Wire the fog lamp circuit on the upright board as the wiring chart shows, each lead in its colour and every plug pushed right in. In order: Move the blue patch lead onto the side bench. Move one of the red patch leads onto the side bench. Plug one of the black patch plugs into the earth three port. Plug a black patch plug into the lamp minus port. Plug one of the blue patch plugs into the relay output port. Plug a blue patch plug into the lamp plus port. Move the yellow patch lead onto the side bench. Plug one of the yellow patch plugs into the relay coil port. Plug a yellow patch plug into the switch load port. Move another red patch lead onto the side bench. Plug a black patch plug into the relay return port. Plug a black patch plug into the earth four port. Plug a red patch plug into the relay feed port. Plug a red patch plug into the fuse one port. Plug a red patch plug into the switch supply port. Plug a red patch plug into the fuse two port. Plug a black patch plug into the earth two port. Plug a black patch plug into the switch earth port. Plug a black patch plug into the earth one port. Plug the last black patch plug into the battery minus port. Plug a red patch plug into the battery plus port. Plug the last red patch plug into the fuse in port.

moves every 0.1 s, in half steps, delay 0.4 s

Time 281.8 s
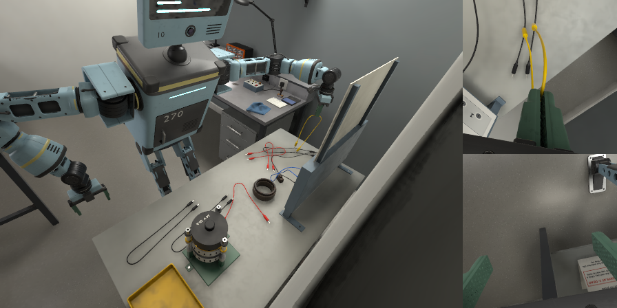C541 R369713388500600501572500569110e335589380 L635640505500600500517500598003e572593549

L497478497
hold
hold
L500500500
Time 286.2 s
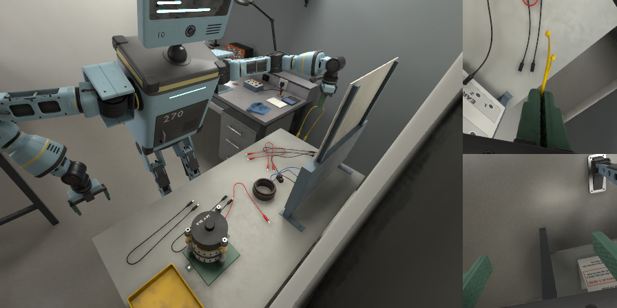C541 R369713388500600501572500569110e335589380 L633628503499600500517500598003e572590547

hold
hold
hold
hold
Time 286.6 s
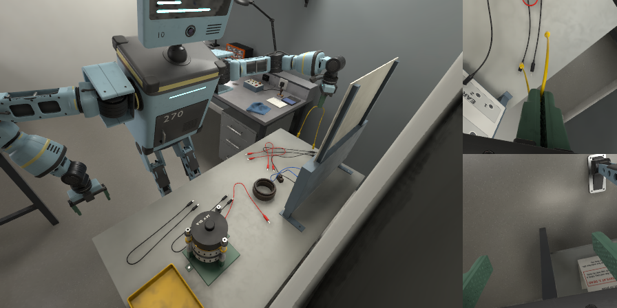C541 R369713388500600501572500569110e335589380 L633628503499600500517500598003e572590547

hold
hold
hold
hold
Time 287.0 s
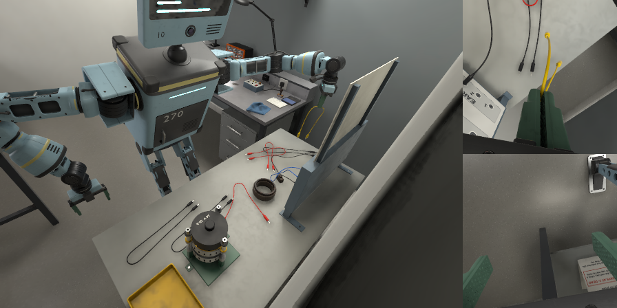C541 R369713388500600501572500569110e335589380 L633628503499600500517500598003e572590547

hold
hold
hold
hold
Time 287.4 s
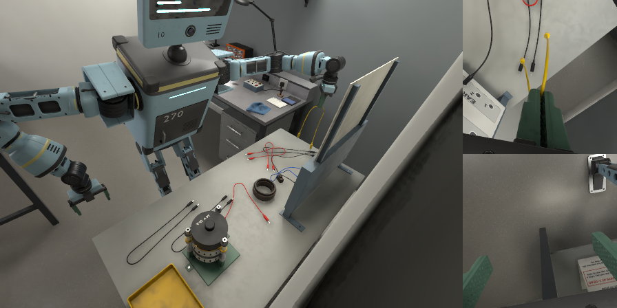C541 R369713388500600501572500569110e335589380 L633628503499600500517500598003e572590547

hold
hold
hold
hold
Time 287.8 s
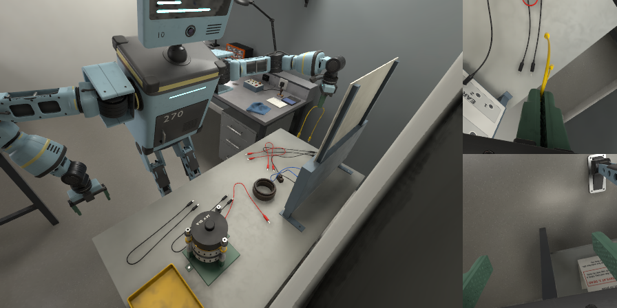C541 R369713388500600501572500569110e335589380 L633628503499600500517500598003e572590547

hold
hold
hold
hold
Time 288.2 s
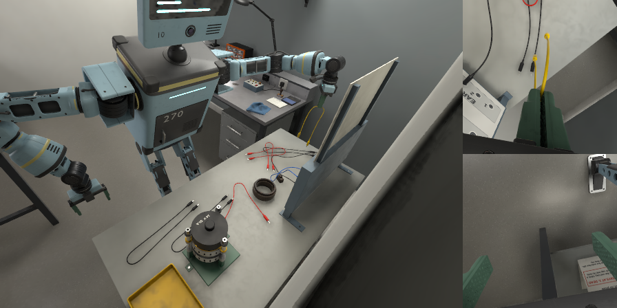C541 R369713388500600501572500569110e335589380 L633628503499600500517500598003e572590547

hold
hold
hold
hold
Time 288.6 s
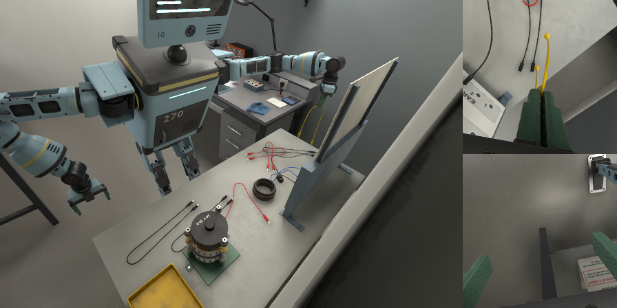C541 R369713388500600501572500569110e335589380 L633628503499600500517500598003e572590547

hold
hold
hold
hold
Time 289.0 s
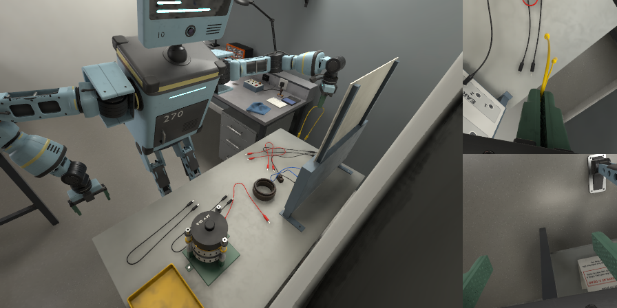C541 R369713388500600501572500569110e335589380 L633628503499600500517500598003e572590547

hold
hold
hold
hold
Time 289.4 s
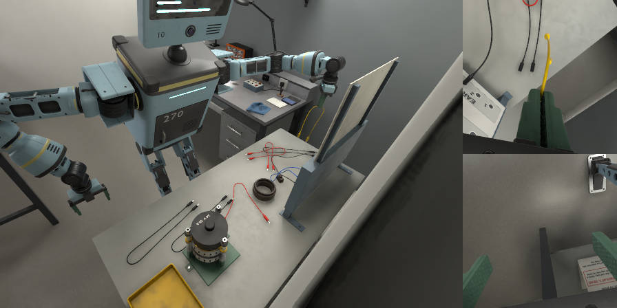C541 R369713388500600501572500569110e335589380 L633628503499600500517500598003e572590547

hold
hold
hold
hold
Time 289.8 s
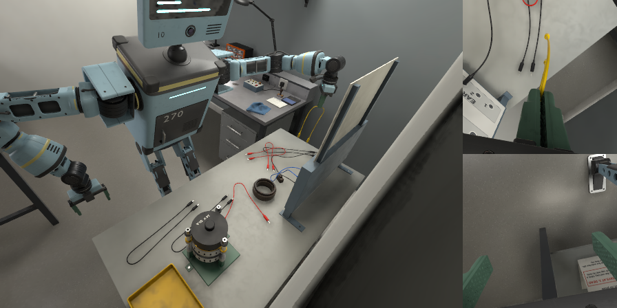C541 R369713388500600501572500569110e335589380 L633628503499600500517500598003e572590547

hold
hold
hold
hold
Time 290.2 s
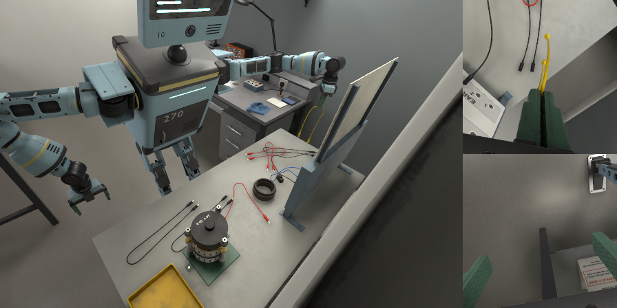C541 R369713388500600501572500569110e335589380 L633628503499600500517500598003e572590547

hold
hold
hold
hold
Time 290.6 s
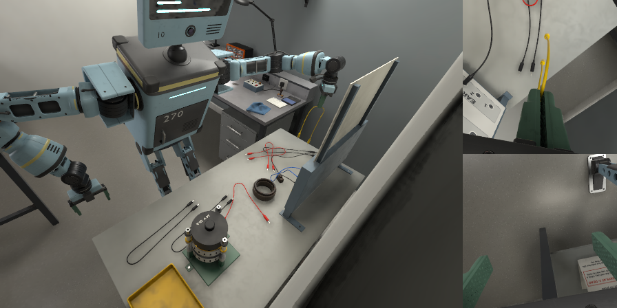C541 R369713388500600501572500569110e335589380 L633628503499600500517500598003e572590547

hold
hold
hold
L494500496
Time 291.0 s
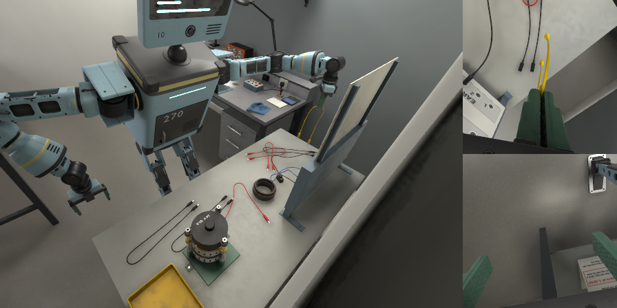C541 R369713388500600501572500569110e335589380 L633628503499600500517500598003e572590547

L484500491
L473498484
L466498480
L457500472
L449500469
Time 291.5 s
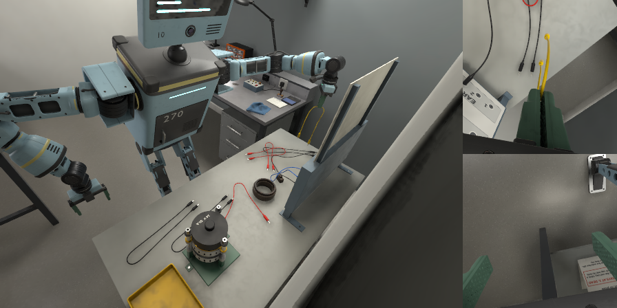C541 R369713388500600501572500569110e335589380 L633628503499600500517500598003e572590548

L439500464
L431500458
L422500450
L414500447
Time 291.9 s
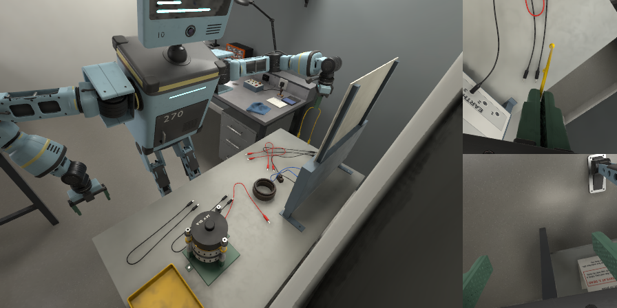C541 R369713388500600501572500569110e335589380 L625628498500600500517500598003e571591550

L412500445501502502500
L412500445
L412500445e513490483
L409500444
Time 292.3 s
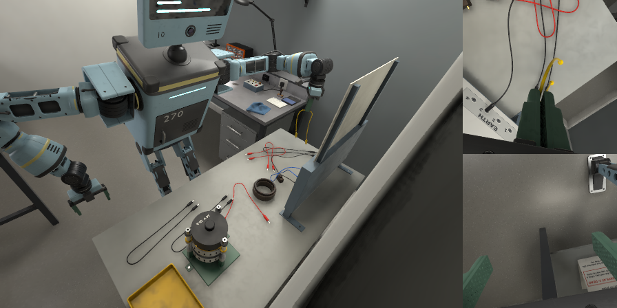C541 R369713388500600501572500569110e335589380 L611628489501600500517500598003e569591552

L412498445
L412500445
L412500445499500503500
L410500446e523484444
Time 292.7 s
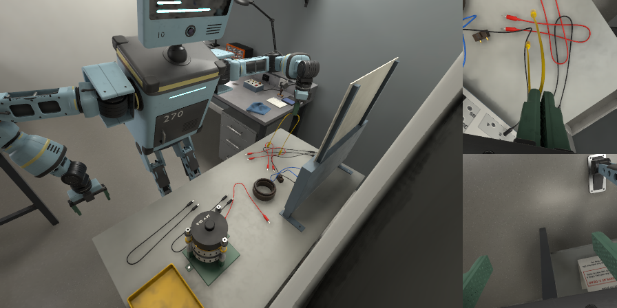C541 R369713388500600501572500569110e335589380 L592628477501600501518499598003e571590550

L410500446
L412500445
L412500445501502502500
L412500445
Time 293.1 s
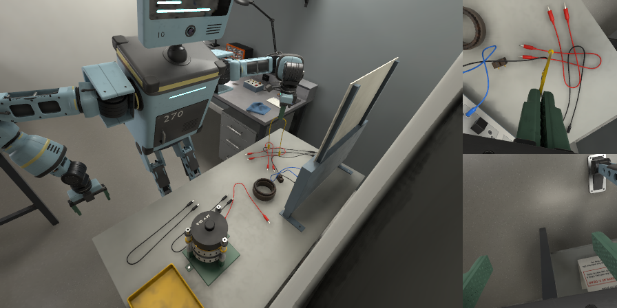C541 R369713388500600501572500569110e335589380 L572628466501600500518500598003e575589541

L412500445e510474399
L410500446
L411500448
L412502447501500502500
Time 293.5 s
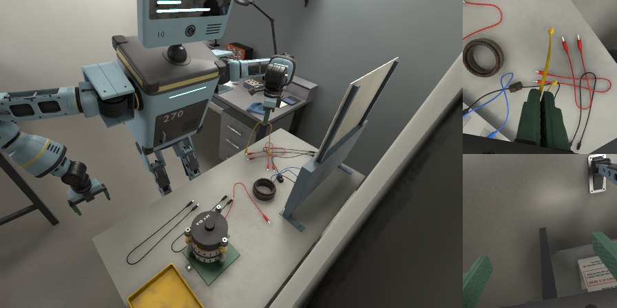C541 R369713388500600501572500569110e335589379 L553628454501600500519500598003e581585525

L419506449
L425514452
L431518458
L439520464e472494425
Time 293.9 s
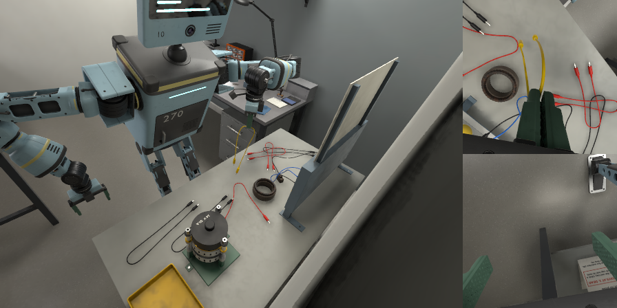C541 R369713388500600501572500569110e336589379 L534628442501600500519500598003e582580502

L450520471
L459518474
L468518479
L478522486
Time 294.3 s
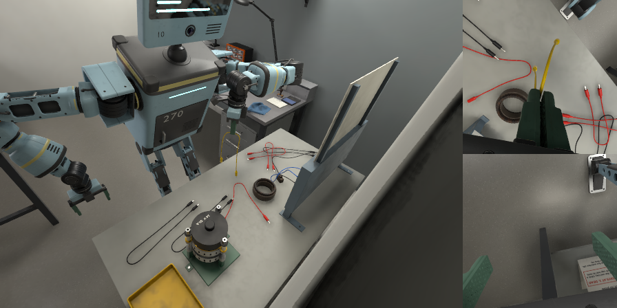C541 R369713388500600501572500569110e336589379 L517630432501600501519499598003e577579480

L498534501
L518550517
L537560530
L550564540
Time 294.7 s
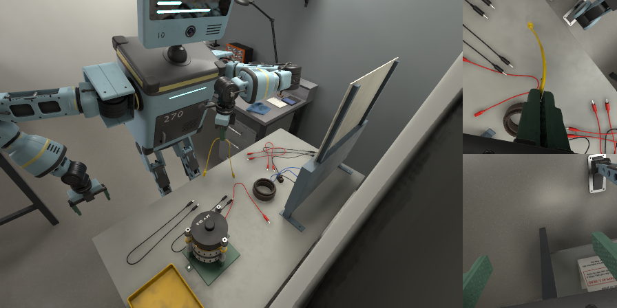C541 R369713388500600501572500569110e335589380 L508635426501600500519500598003e572579468

L558558548
L564550552
L567546555e526522601
L567548555e521518605
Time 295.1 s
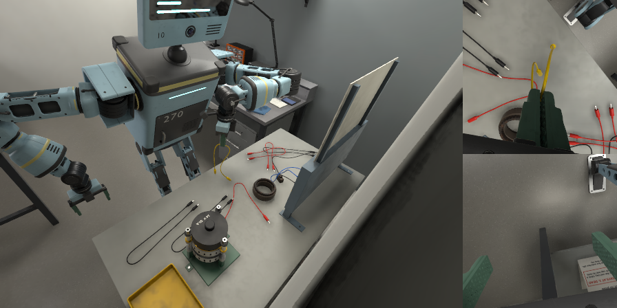C541 R369713388500600501572500569110e335589380 L511645428500600500519500598003e575585471

L566554552
L560564547
L555568545499500498500
L552572542
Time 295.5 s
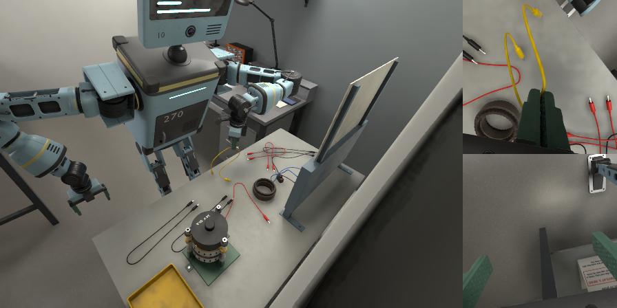C541 R369713388500600501572500569110e335589380 L524656440500600500519500598003e582593491

L546578537
L542584530e493522542
L536582526
L531576523
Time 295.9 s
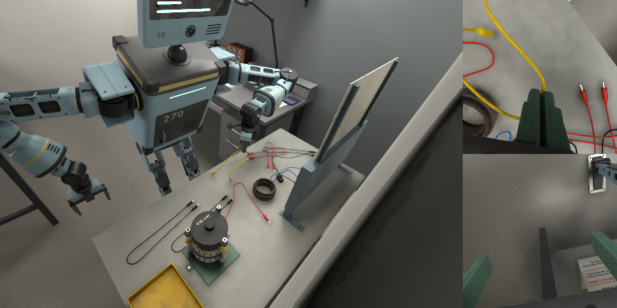C541 R369713388500600501572500569110e335589380 L537670450500600500519500598003e583599511

L522564522
L518548515
L509526508
L503508501
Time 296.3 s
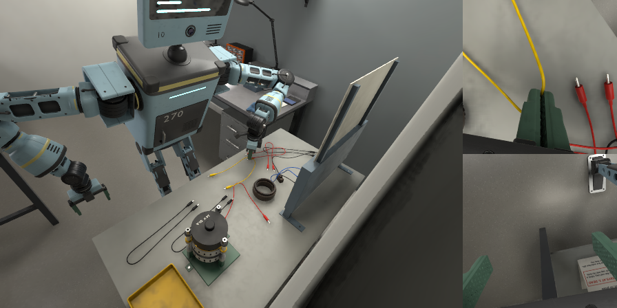C541 R369713388500600501572500569110e335589380 L546687457500600500519500598003e581605521

hold
hold
hold
hold
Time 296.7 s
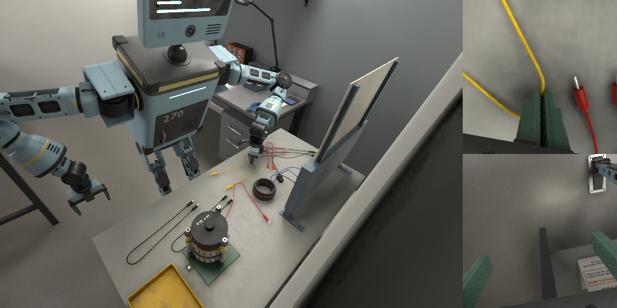C541 R369713388500600501572500569110e336589380 L550698461500600500519500598003e580609524

L500500500500500500514
hold
hold
hold
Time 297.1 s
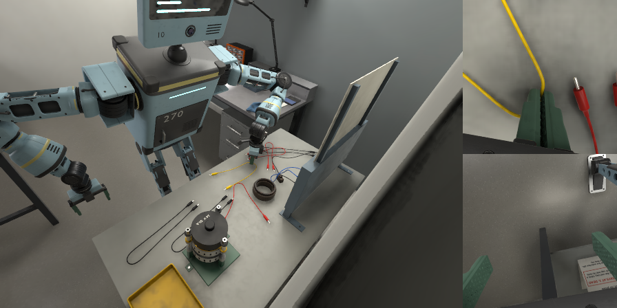C541 R369713388500600501572500569110e336589380 L550698461500600500519500598003e580609523

L499494498499502498500
L492462490499514496500
L485434482498528494505e506470487
L480448473497542491500
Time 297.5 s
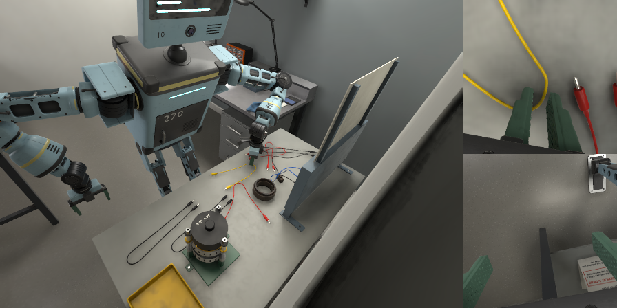C541 R369713388500600501572500569110e336589380 L550698461500600500519500598017e580609523

L476478466496550487500
L473496465493554485500
L473500465492556488500
L473500465490556489500e503500459
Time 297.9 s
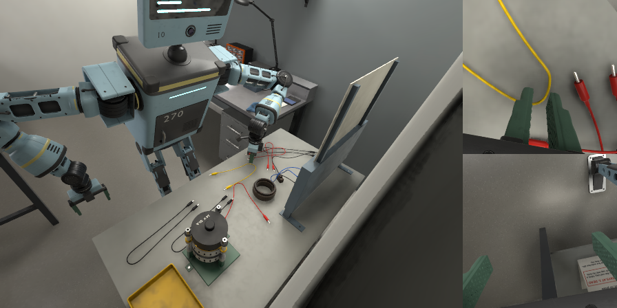C541 R369712388500600501572500569110e336589379 L549690459503600499529500596019e581606523

L473500463488556489500e504496463
L475500462489556491500
L475500462489556493500
L475498464487556494500
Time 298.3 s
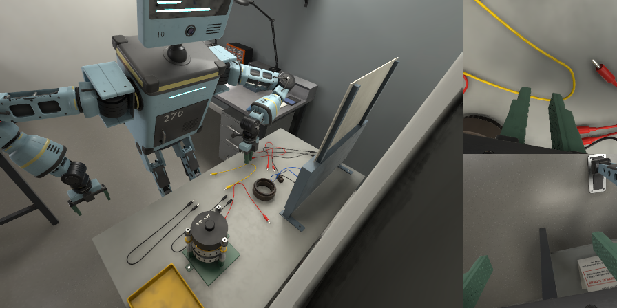C541 R369713388500600501572500569110e336589379 L543688451510599491564500577022e582606514

L475500464485554494500
L473500465484554497500e501490485
L473500465485556499500
L475498462485556501500
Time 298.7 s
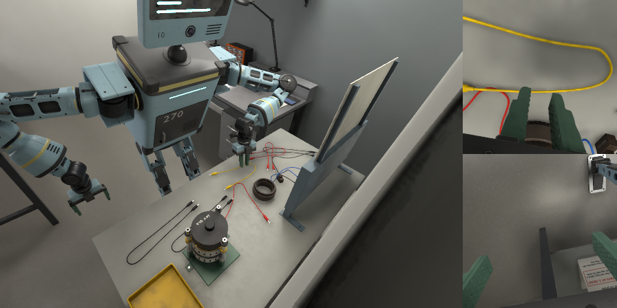C541 R369713388500600501572500569110e335589380 L538688443510597479590500543022e582606506

L475498462485556501500
L475498464484556503500e499478479
L475500464485554505500e499482479
L475500462485554505500e499490477
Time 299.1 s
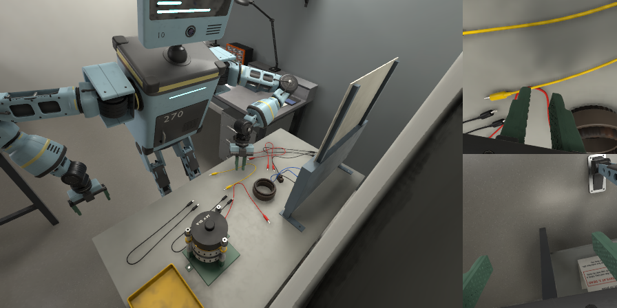C541 R369713388500600501572500569110e335589380 L532688435501594466600500502022e582604503

L475500464487556506500e497496473
L477500463488554508500e495494468
L478504465488550508500e493488454
L484520472491538505500e492504458
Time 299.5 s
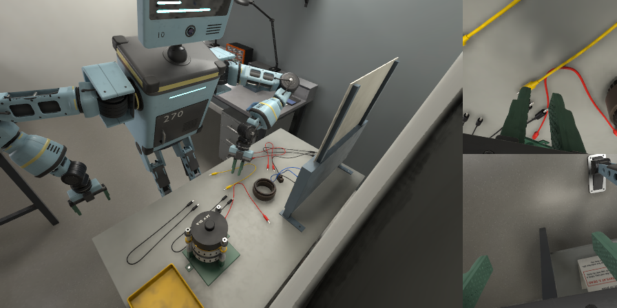C541 R369713388500600501572500569110e335589380 L526688427483590459592500461022e582600499

L492536482495524504500e492530475
L496528493496512501500
L497510499498504501500
hold
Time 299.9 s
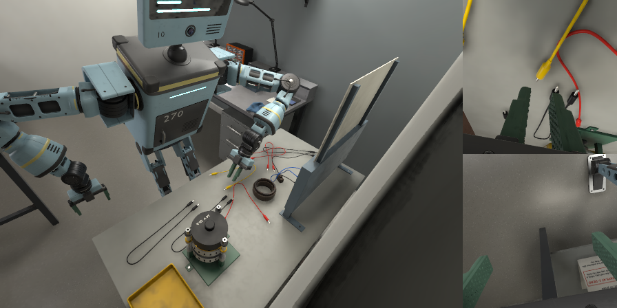C541 R369712388500600501572500569110e336589380 L521688419461584463569500428022e581599491

hold
L502510506
L501522510501500497500e499524509
L500528506e498536511
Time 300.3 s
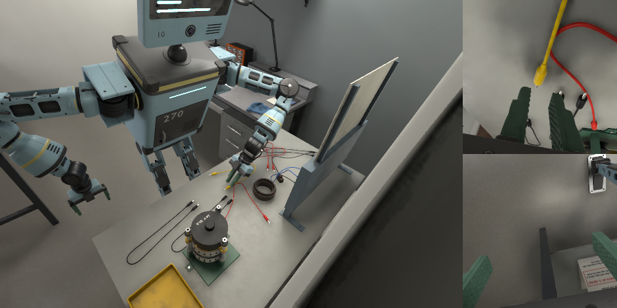C541 R369713388500600501572500569110e336589379 L519693417455583466561500421022e580603487

L501528502e496534506
L502524499
L502520499
hold
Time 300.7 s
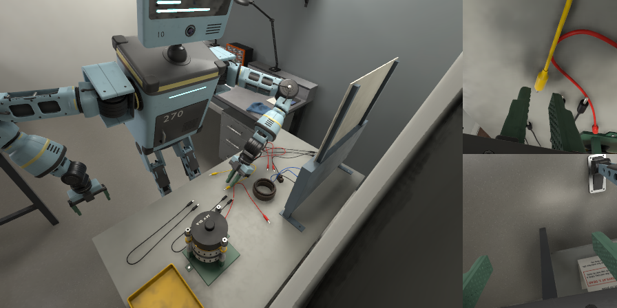C541 R369713388500600501572500569110e336589379 L519696418456583466561500420022e580605488

hold
hold
L500506500500500500479
hold
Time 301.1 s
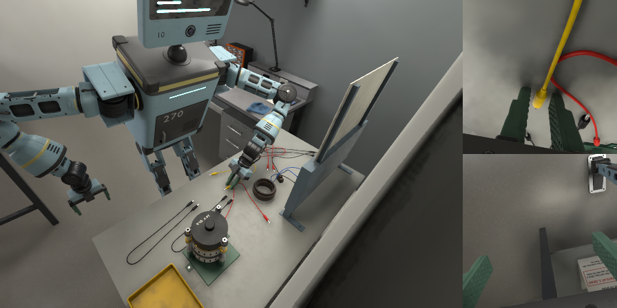C541 R369713388500600501572500569110e336589380 L519701418456583466561500420022e580610489

hold
hold
hold
hold
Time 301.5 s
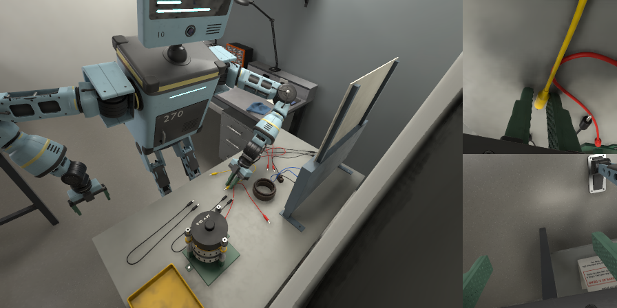C541 R369713388500600501572500569110e336589379 L519701419455583467560501420011e580610489

L511462501500494500500
L524416502500488500500
L541390507500478500500e518432559
L558396514500466500500e513436576
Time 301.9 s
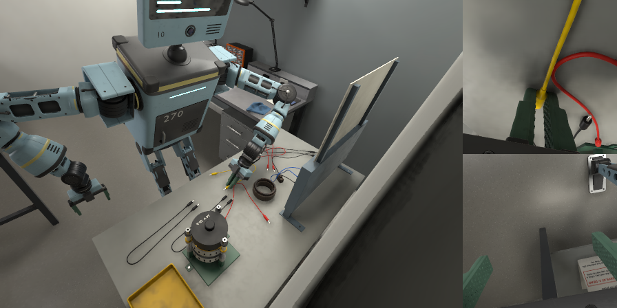C541 R369713388500600501572500569110e336589379 L519701419455583466560500420011e580610489

L575422517501454502500
L589452519501448502500
L593474519501444502500
L595480519500444500500
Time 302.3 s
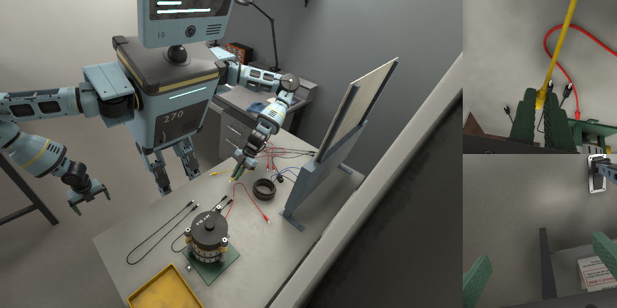C541 R369713388500600501572500569110e335589380 L526683419461583461570500429011e582601497

L595484519500444500500
L595484519500444500500
L595484519500444500500e491496541
L595482519500444500500
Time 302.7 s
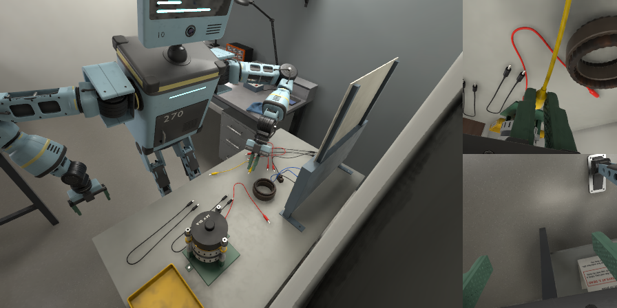C541 R369713388500600501572500569110e335589380 L545673423479583449593500462011e582596516

L595482519500444500500
L595482519500444500500
L595484519501444502500
L595484519501446502500
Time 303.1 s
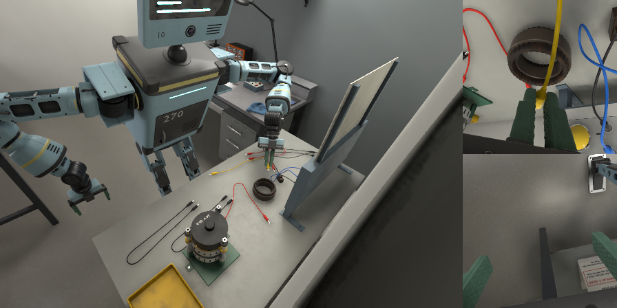C541 R369713388500600501572500569110e335589380 L566669427502583444600500504011e580596528

L595488512502448499500e504492488
L592492505502452499500e508492474
L576496487500466500500e510494467
L557502474500484500500
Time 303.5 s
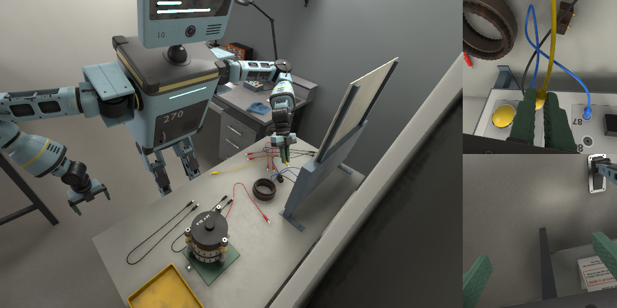C541 R369713388500600501572500569110e335589380 L587666432524583450589501545011e579596532

L531502479499494498500
hold
hold
hold
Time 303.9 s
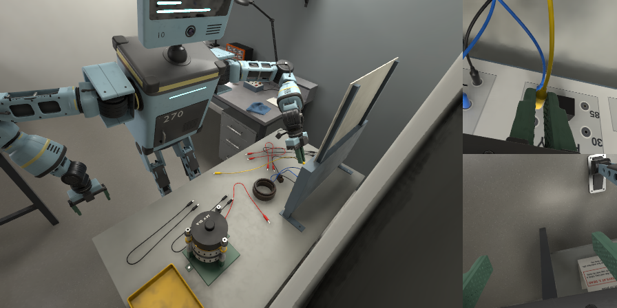C541 R369713388500600501572500569110e335589380 L605664431538583460572500569011e580595528

L500500500
hold
hold
L511496488
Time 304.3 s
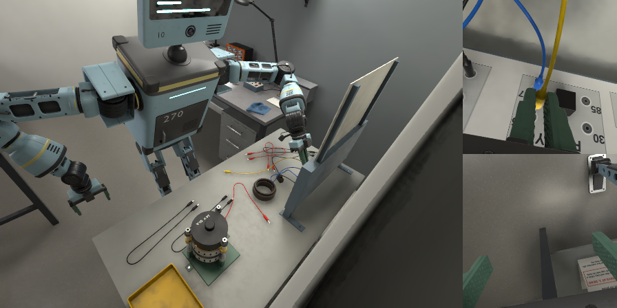C541 R369713388500600501572500569110e336589380 L607664429539583460571500570011e581595525

L519492477
L518494477
L512500485
L508500491
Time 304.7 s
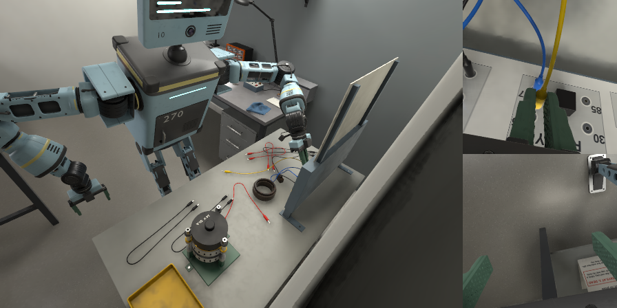C541 R369713388500600501572500569110e336589380 L608664429539583460571500570011e581595525

L508500493
L506500494
hold
hold
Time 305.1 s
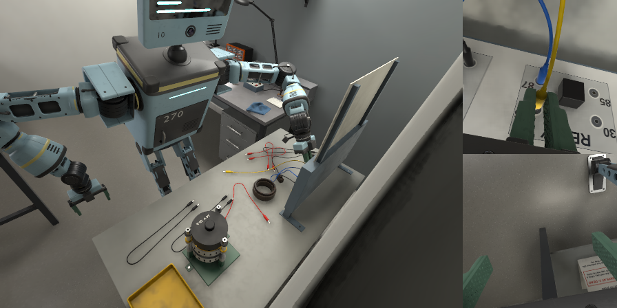C541 R369713388500600501572500569110e336589380 L611664425539583461571500570011e582595520

hold
L506500494
L508500491
L506500494
hold
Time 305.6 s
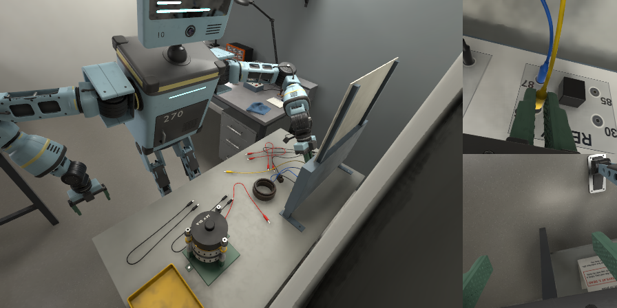C541 R369713388500600501572500569110e335589380 L611664424539583461571500570011e582595520

hold
L509500490
L516500484
L520500478
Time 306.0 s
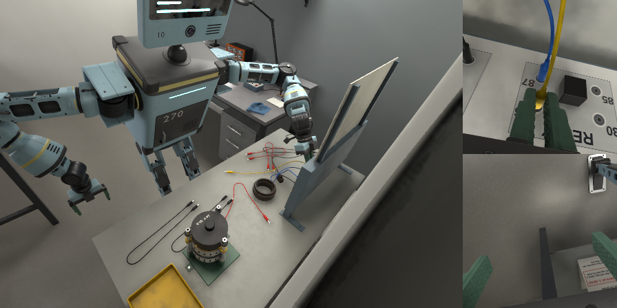C541 R369713388500600501572500569110e336589380 L612664424539583461571500570011e582595519

L524500477
L521498480
L519498481
L514498487
